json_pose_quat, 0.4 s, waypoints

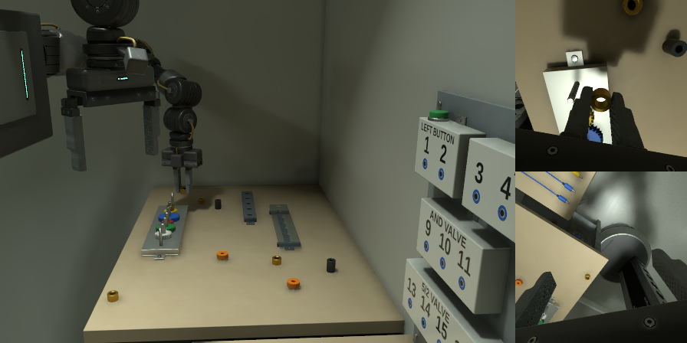R 419 -223 356, 0 0 -100, -59 -80 0, 110. L 357 491 78, 1 1 -100, 98 -20 1, 21. Base. Camera 654 -881 517, -5 96 -27, 100 6 0
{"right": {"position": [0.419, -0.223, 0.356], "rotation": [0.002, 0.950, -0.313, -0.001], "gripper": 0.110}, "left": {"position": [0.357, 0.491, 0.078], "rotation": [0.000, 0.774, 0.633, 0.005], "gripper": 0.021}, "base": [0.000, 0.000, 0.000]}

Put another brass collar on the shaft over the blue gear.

{"right": {"position": [0.419, -0.222, 0.356]}, "left": {"position": [0.335, 0.400, 0.090], "rotation": [0.001, 0.678, 0.735, 0.002], "gripper": 0.000}, "base": [0.000, 0.000, 0.001]}
